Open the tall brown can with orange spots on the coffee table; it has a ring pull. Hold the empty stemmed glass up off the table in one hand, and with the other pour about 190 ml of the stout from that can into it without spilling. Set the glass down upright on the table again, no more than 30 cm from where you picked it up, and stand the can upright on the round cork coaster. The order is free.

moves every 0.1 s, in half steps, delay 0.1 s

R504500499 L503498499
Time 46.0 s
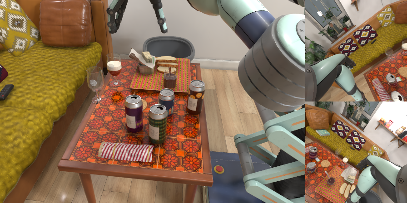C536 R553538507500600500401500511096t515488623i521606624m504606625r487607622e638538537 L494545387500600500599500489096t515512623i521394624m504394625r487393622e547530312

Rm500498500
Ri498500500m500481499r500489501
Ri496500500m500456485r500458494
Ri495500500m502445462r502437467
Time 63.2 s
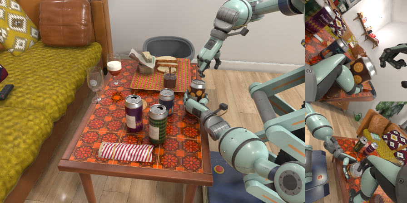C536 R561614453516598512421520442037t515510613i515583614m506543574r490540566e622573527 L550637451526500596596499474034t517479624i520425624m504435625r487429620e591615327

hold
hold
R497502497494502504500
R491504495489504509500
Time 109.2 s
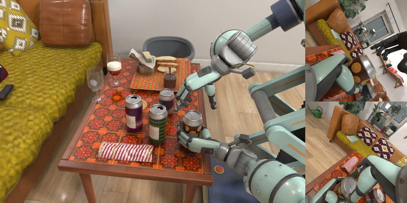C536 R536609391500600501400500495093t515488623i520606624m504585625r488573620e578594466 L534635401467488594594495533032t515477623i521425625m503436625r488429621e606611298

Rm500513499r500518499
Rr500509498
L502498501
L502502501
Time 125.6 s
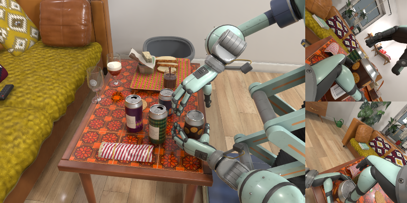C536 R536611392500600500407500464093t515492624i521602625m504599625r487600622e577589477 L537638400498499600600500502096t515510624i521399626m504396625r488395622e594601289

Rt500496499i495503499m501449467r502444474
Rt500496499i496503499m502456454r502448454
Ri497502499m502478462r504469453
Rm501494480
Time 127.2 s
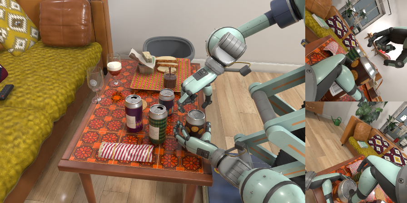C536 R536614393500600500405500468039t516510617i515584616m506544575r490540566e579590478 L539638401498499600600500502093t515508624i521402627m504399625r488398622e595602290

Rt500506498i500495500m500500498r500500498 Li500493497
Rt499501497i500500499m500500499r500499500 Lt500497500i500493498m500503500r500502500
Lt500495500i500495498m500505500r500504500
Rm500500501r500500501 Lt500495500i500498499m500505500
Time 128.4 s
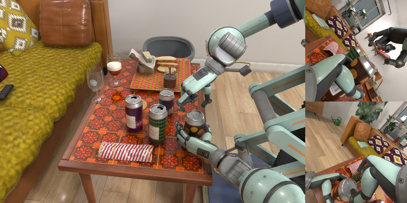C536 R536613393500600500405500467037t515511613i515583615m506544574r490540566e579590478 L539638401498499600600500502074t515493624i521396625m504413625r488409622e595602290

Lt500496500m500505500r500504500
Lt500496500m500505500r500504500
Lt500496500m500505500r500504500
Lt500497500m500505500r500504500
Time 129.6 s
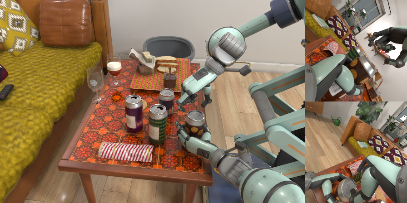C536 R536613393500600500405500467037t515511613i515583615m506544574r490540566e579590478 L539638401498499600600500502059t515484624i521396625m504423625r488422622e595602290

Lt501485498i500512503m500505499
Lt501486497i500509501m500504499r500500499
Lt500488498i500507500m500507499r500502499
hold
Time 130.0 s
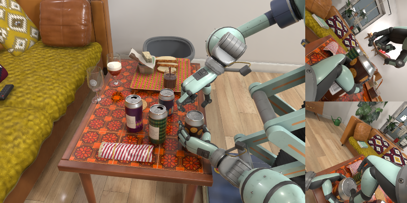C536 R536613393500600500405500467037t515511613i515583615m506544574r490540566e579590478 L539638401498499600600500502044t516476623i521409627m504426625r488418621e595602290

Li500504500m500508498r500502500
Lt500489498i500503500m500508498r500502500
R503500499500502500500 Li500503500m500508498r500502500
R501506498
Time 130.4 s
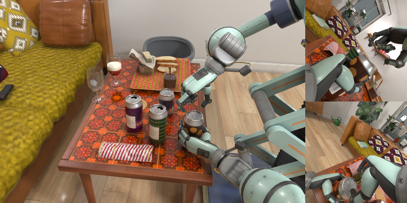C536 R536613393500600500405500468037t515511613i515583615m506544574r490540566e579590478 L539638401498499600600500502041t516475623i521411626m504427625r488420621e595602290

R500510500
R502510501 Lt500489498m500508498r500502500
R502510501
R500510500500502500500
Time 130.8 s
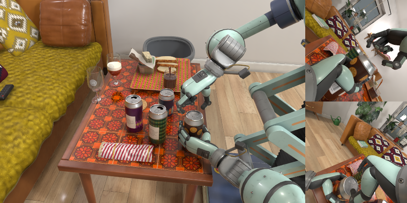C536 R536616393500600500405500468037t515511613i515583615m506544574r490540566e580591478 L539638401498499600600500502040t516474623i521411626m504428625r488421621e595602290

R500510500
R503510499
R502510501
R500510500
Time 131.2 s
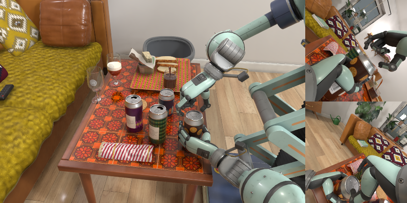C536 R536618393501600500405501469037t515511613i515583615m506544574r490540566e580592478 L539638401498499600600500502040t516474623i521411626m504428625r488421621e595602290

R500510500501502503500
R502508501
R503506499500500500500
R502506501
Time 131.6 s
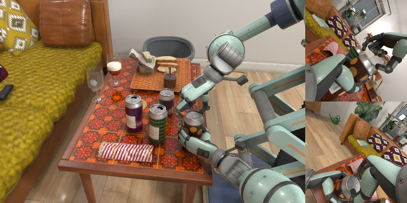C536 R535620393500600501405500470037t515511613i515583615m506544574r490540566e581593478 L539638401498499600600500502040t516474623i521411626m504428625r488422621e595602290

R502504501
R502498501 L502498501
hold
Rt501500501
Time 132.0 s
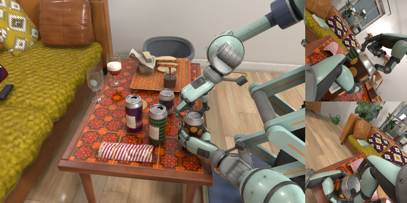C536 R535621393500600501405500470037t515511613i515583615m506544574r490540566e581593478 L539638401498499600600500502039t516474623i521411626m504429625r488422621e596602290

R503498499t501500500
Lt499490498i499503500r500502500
hold
hold
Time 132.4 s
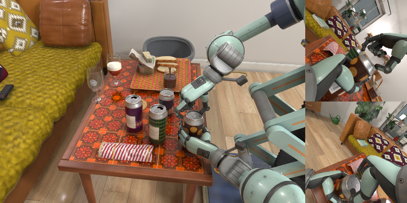C536 R535621393500600500405500470037t515511613i515583615m506544574r490540566e581593478 L539638401498499600600500502039t515474623i521411626m504429625r488422621e595602290

R503500499 L502498501
hold
R500502500
R496502499
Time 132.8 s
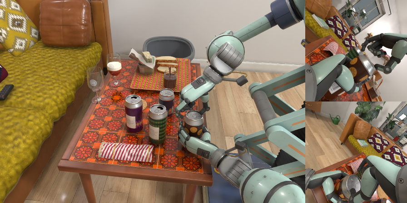C536 R535621393500600500405500470037t515511613i515583615m506544574r490540566e581593478 L539638401498499600600500502039t515474623i520412626m504429625r488422621e595602290

R494502498
R495502496
R494502498t499499501
R494502498
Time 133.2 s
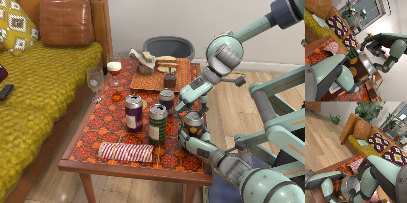C536 R534621393500600500405500470038t515510613i515583615m506544574r490540566e581593477 L539638401498499600600500502039t515474623i520411626m504429625r488422621e595602290

hold
Rt500501500
hold
hold
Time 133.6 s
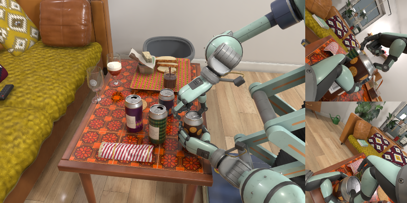C536 R533621392500600500405501470038t514510613i515583615m506544574r490540566e581593477 L538637401498499600600500502038t515473623i520411626m504430625r488423621e595602289

R500504500t501502500
R496502499
R494502498 Lt499492499i501504501
R494502498t502502500
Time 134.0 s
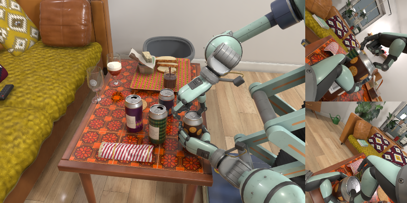C536 R533621392501600501405501470038t514510613i515583615m506544574r490540566e580593477 L538638401497499600600500503038t516473623i520410626m504430625r488423621e595602289

R494502498
R492502497
R492502497
R492500497
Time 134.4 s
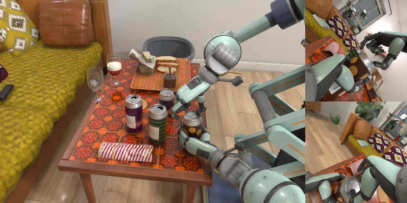C536 R532621392501600501405501469039t515509614i515583615m506544574r490540566e580593476 L538638401497499600600499502039t516474623i521409626m504430625r488423621e595602289

Rt501504500
R496502499
R496502499t501505499 Lt497492498m501504499r500499500
Rt501506499
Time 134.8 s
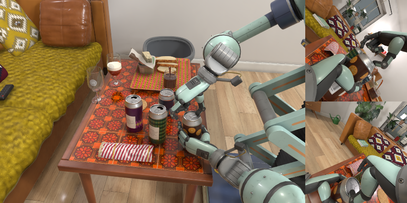C536 R531620391501600501405501469040t515508614i515583615m506544574r490540566e579592476 L538638401498499600600499502039t516473623i520408626m504431625r488423621e595602289

hold
Rt501507498
R494500498t500507498 Lt496493499r500501500
hold
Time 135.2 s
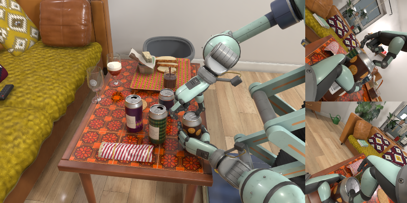C536 R531620391501600501405501469038t516510614i515583615m506544574r490540566e579592475 L538638401498499600600499502039t516473623i520407626m504431625r488423621e595602289

R494500500
hold
Rt500507498
hold
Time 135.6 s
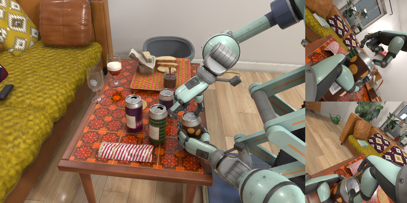C536 R530620391501600501405501469038t516510613i515583615m506544574r490540566e579592475 L538638401498499600600498502040t516474624i520407626m504431625r488423621e595602289

R500498500499500504500t499507498
R498494499496500511500
R494492498494502517500
R494490498495502520500
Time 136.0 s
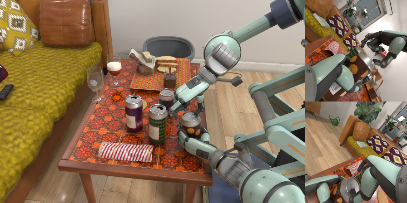C536 R530620391496600499405496469038t515510613i515583615m506544574r490540566e580593476 L538638401498498600600498502040t516474624i520407626m505431625r488423621e595602289

R494488498495500521500
R494488498495500521500 Lt496492498i502509501r500499500
R494488500494500517500
hold
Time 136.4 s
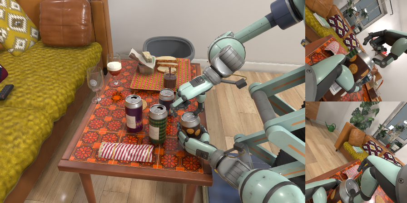C536 R529618391483598495406483470038t516510613i515583615m506544574r490540566e583595478 L538638401498498600600498502040t516474624i519407625m505431625r488423621e595602289

Rt499508498
R496496499501500504500
hold
Rt500502500 Lt498491498i502507501r500501500
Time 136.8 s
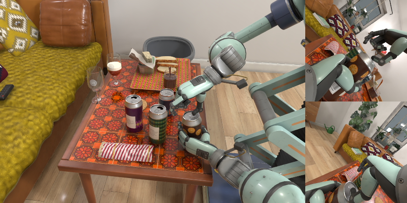C536 R528617391480598494407479470032t515516612i515583615m506544574r490540566e583595479 L539638401498499600600499502039t511475623i522410626m505431625r488423621e595602290

R502496501t500496501 Lt502490498i501504501
R502492501t500494502
R504488501501500498500t500496501 Lt504490499i499504501
R506486500501500496500
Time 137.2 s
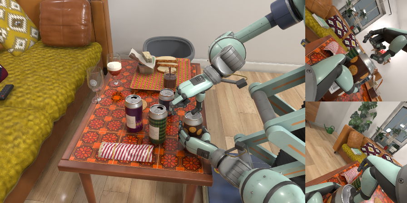C536 R528616391481598494407480470036t515512613i515583615m506544574r490540566e583595479 L539638401498499600600500502039t511474623i522409626m505431625r488423621e595602290

R510486501502500494500 Lt503494499i500503500m500502499
R514490503504500489500 Lt500498500i501501500m500501500
R515494505505500487500 Lt499500500i501500500m500499500r500499500
R514496503504500489500 Li500499500m500499500
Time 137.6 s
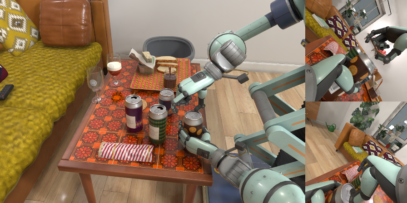C536 R531615392488599497406487470037t515511613i515583615m506544574r490540566e581593478 L539638401498499600600500502042t510477624i522409626m505431625r488423621e595602290

R512496502503500492500 Lt500500499i500499500m500499500r500498500
Li500498500m500498500r500498500
Lt501503500i501495501m500495500r500495500
Lt503513501i500490500m500489500r500492500
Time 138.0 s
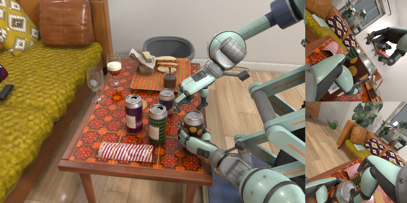C536 R532614392491600498405491470037t515511613i515583615m506544574r490540566e581593478 L539638401498499600600500502047t510478623i522405626m505428625r488421621e595602290

Lt505521501i499488497m500483500r500489500
Lt506525499i498489496m500482500r500488500
Lt503516500i499494498m500484500r500488500
Lt501509500i500499500m500487500r500490500
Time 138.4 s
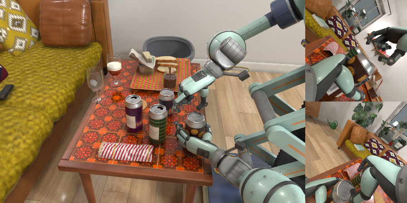C536 R532614392491600498405491470037t515511613i515583615m506544574r490540566e581593478 L539638401498499600600500502085t515501624i521393623m504410625r488408621e595602290

Li500503501r500493500
hold
hold
hold
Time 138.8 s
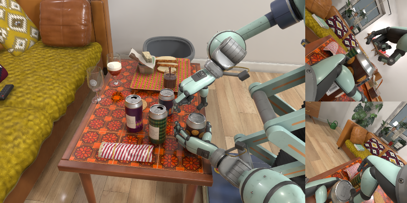C536 R532614392491600498405491470037t515511613i515583615m506544574r490540566e581593478 L539638401498499600600500502094t515507624i521395624m504400625r488399621e595602290

hold
hold
hold
hold
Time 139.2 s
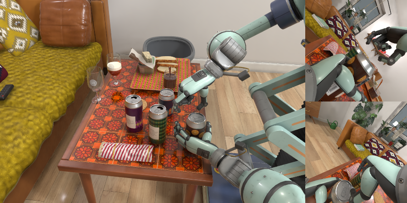C536 R532614392491600498405491470037t515511613i515583615m506544574r490540566e581593478 L539638401498499600600500502094t515507624i521395624m504400625r488399621e595602290

R503498499 L503494499
R505498498 L504488499t500499500m500501500r500501500
R510500497 L505482498499500502500
R512500496 L505476498i500502501
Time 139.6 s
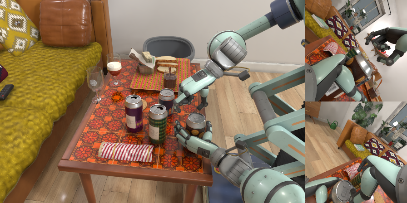C536 R533614392491600498405491470037t515511613i515583615m506544574r490540566e581593478 L539636401498499600600500502093t515506624i521395624m504400625r488400621e596602289

R515500494 L505472498499498502500r500501500
R515502494 L508474496497498501500i500503501
R515502494 L507480498
R513500494 L504486499i500502501
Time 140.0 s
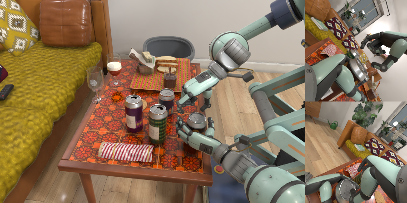C536 R535615391491600498405491470037t515511613i515583615m506544574r490540566e581594477 L540631400497501600600501503092t515505624i521397625m504401625r488401621e598601286

R510500495
R508500496
hold
Li500501500
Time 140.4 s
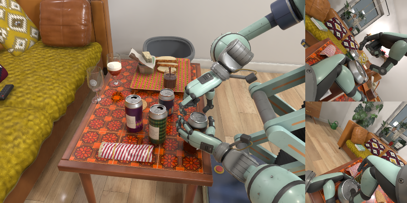C536 R537615390491600498405491470037t515511613i515583615m506544574r490540566e582594476 L540630400497501600600501503091t515505624i521398625m504401625r488401621e598601286

hold
Li500501500
hold
Lt500497500m500503500r500502500
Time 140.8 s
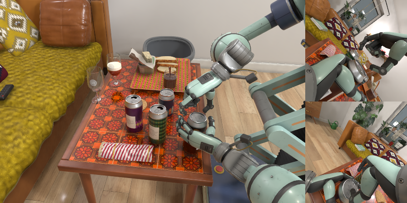C536 R537615390491600498405491470037t515511613i515583615m506544574r490540566e582594476 L540630400497501600600501503091t515505624i521399625m504401625r488401621e598601286

Lt500493500m500506500r500505500
Lr500505500
Lt500494500m500506500r500505500
Lt500493500m500505500r500505500
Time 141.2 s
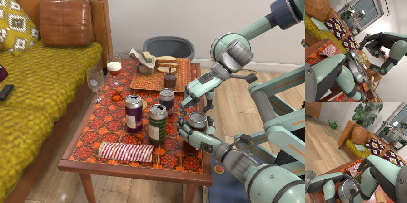C536 R537615390491600498405491470037t515511613i515583615m506544574r490540566e582594476 L540630400497501600600501503082t515499624i521399625m504406625r488406621e598601286

Lt500493500m500505500r500505500
Lt500494500m500505500r500505500
Lt500495500m499505500r500505500
Lt500495500m499505500r500505500
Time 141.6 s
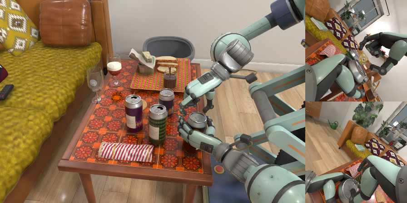C536 R537615390491600498405491470037t515511613i515583615m506544574r490540566e582594476 L540630400497501600600501503070t515491624i521399625m504413625r488412621e598601286

Lt500495500m500505500r500505500
Lm500505500r500505500
Lt500496500m500505500r500505500
Lm500505500r500505500
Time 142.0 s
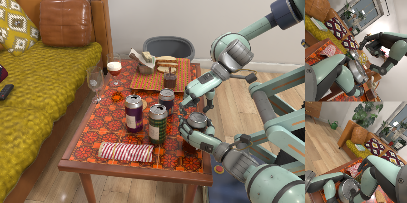C536 R537615390491600498405491470037t515511613i515583615m506544574r490540566e582594476 L540630400497501600600501503063t515486624i521399625m504419625r488418621e598601286

Lt500497500m500505500r500505500
Lt500497500m500505500r500505500
Lm500504500r500505500
Lt500498500m500504500r500501500
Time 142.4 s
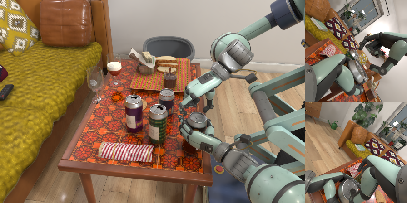C536 R537615390491600498405491470037t515511613i515583615m506544574r490540566e582594476 L540630400497501600600501503056t515483624i521399625m504425625r488424621e598601286

Lt500497500m500504500r500499500
Lm500504500
Lm500504500
Lt500502500m500504500
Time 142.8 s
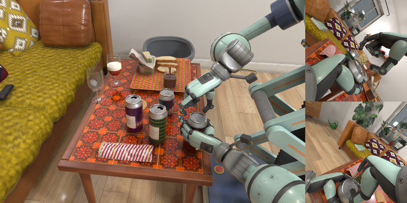C536 R537615390491600498405491470037t515511613i515583615m506544574r490540566e582594476 L540630400497501600600501503051t515480624i521399625m504430625r488423621e598601286

Lm500504500
Lm500504500
Lt500497500i500502501m500499500r500497500
Lt500490499i500506502m500501500
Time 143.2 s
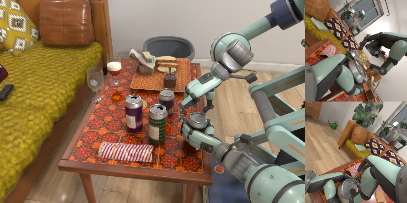C536 R537615390491600498405491470037t515511613i515583615m506544574r490540566e582594476 L540630400497501600600501503051t515482624i521399626m504434625r488423621e598601286

Lt501484497i500510502m500503499
Lt501484497i499511502r500501500
Lr500502500
Li500504501m500503499
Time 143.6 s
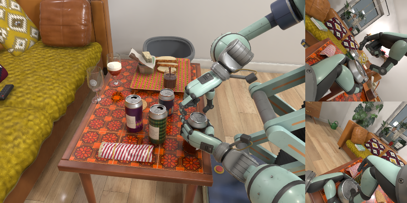C536 R537615390491600498405491470037t515511613i515583615m506544574r490540566e582594476 L540630400497501600600501503042t516477623i521406627m504434625r488421621e598601286

Li500503500
hold
R502500501
R504504501e498496506
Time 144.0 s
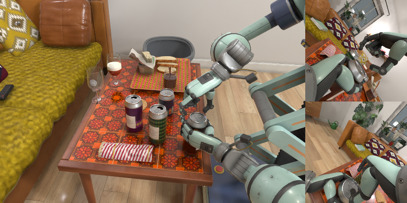C536 R537615390491600498405491470037t515511613i515583615m506544574r490540566e582594476 L540630400497501600600501503040t516475623i521406627m504434625r488423621e598601286

R506508502 Lt500490499m500505499r500499500
R506508500499500502500
R506510500
R506510500499502502500
